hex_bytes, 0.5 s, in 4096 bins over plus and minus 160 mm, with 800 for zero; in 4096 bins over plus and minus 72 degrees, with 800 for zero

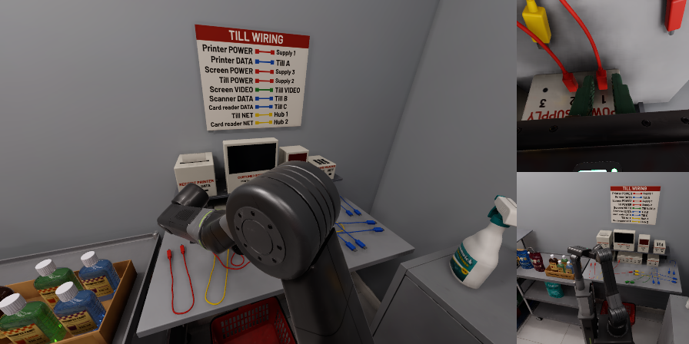R -218 464 522, -13 87 48, -96 1 -28, 22. Base. Head 60 24. Camera 1426, 0 41 91, 100 0 0

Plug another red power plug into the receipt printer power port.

8F87544C28E17F498CCD6800800800800800
